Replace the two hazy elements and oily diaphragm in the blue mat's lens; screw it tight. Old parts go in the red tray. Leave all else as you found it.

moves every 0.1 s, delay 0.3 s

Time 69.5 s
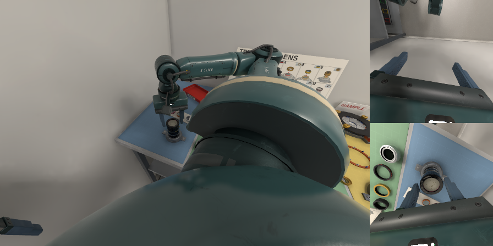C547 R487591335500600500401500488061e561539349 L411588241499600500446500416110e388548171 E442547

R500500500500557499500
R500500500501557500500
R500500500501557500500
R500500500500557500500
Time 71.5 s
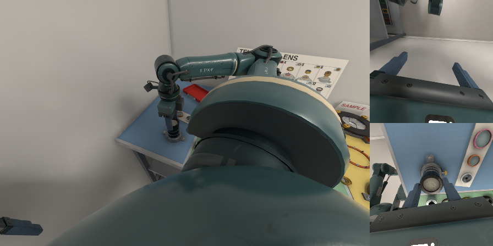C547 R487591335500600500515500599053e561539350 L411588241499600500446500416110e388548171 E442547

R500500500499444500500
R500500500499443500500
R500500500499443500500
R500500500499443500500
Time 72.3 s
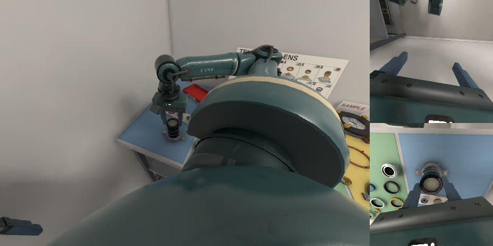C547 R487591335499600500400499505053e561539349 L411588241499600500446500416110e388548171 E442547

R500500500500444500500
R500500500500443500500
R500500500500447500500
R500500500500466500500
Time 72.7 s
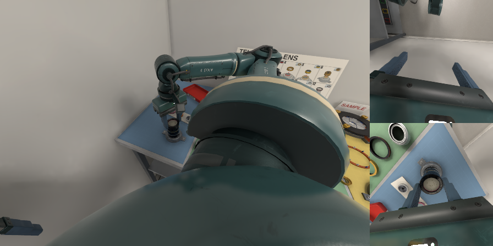C547 R487591335500600500429500430053e561539349 L411588241499600500446500416110e388548171 E442547

hold
R500500500500498500500
hold
hold
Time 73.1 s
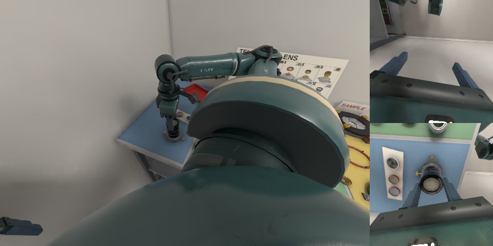C547 R487591335500600500491500400053e561539349 L411588241499600500446500416110e388548171 E442547

R500500500500523500510
R500500500500547500508
R500500500500557499500
R500500500500557499500
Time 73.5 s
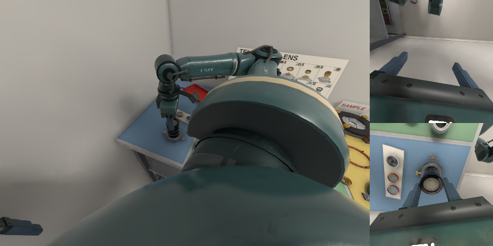C547 R487591335500600500489500401053e561539349 L411588241499600500446500416110e388548171 E442547

R500500500500557500500
R500500500501557500500
R500500500501557500500
R500500500500557500500
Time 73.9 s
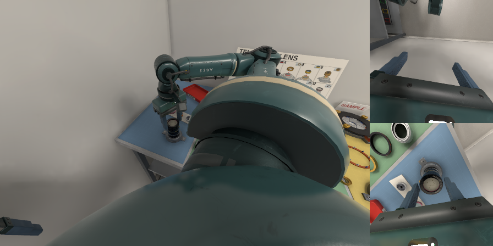C547 R487591335500600500420500440061e561540350 L411588241499600500446500416110e388548171 E442547

R500500500500557500500
R500500500500557500500
R500500500500557500500
R500500500500557500500
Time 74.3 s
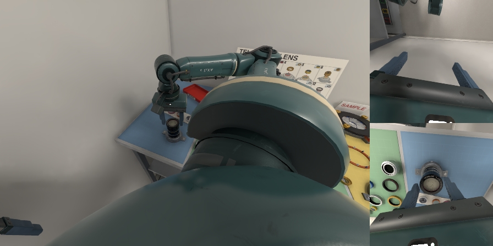C547 R487591335500600500402500521061e561540349 L411588241499600500446500416110e388548171 E442547

R500500500501556500500
R500500500501556500500
R500500500500557500500
R500500500500557500500
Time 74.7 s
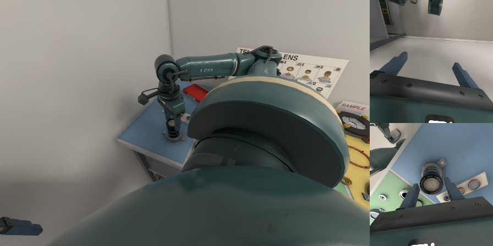C547 R487591335500600500450500587061e561540349 L411588241499600500446500416110e388548171 E442547

R500500500500557500500
R500500500500557500500
R500500500500557499500
R500500500500553499460
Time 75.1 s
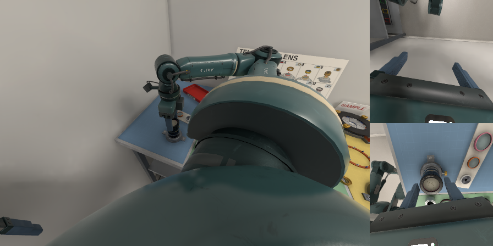C547 R487591335500600500531500595061e561540349 L411588241499600500446500416110e388548171 E442547

R500500500500531500460
R500500500500505500460
R500500500500476500490
R500500500500455500490
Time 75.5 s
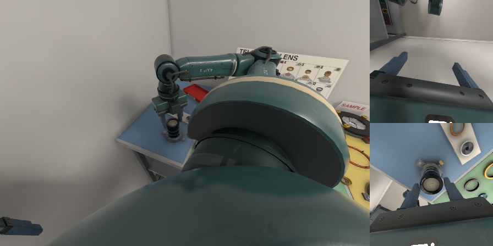C547 R487591335500600499589500546054e561540350 L411588241499600500446500416110e388548171 E442547

R500500500500446500490
R500500500500444500500
R500500500499443501500
R500500500499443501500
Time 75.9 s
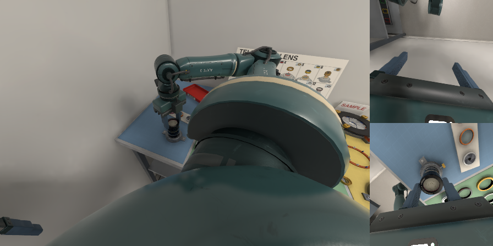C547 R487591335500600500562500578053e561540350 L411588241499600500446500416110e388548171 E442547

R500500500500444500500
R500500500499444500500
R500500500499444500500
R500500500499443500500
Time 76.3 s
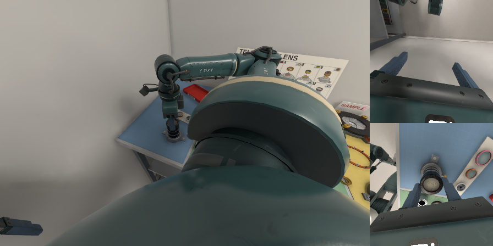C547 R487590335500600500484500599053e561540350 L411588241499600500446500416110e388548172 E442547

R500500500499443500500
R500500500499443500500
R500500500500444500500
R500500500500444500500
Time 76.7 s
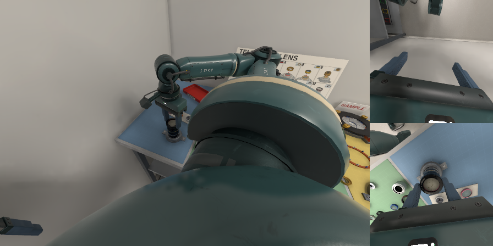C547 R487590335500600500416500554053e561540350 L411588241499600500446500416110e388548172 E442547

R500500500500443499500
R500500500500443500500
R500500500500444500500
R500500500500444499500
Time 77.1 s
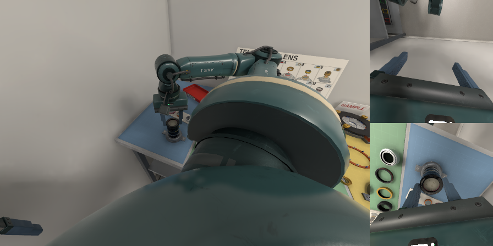C547 R487590335500600500403500475053e561540349 L411588241499600500446500416110e388548171 E442547

R500500500500443500500
R500500500500447500500
R500498500500467500500
R500497500500488500500
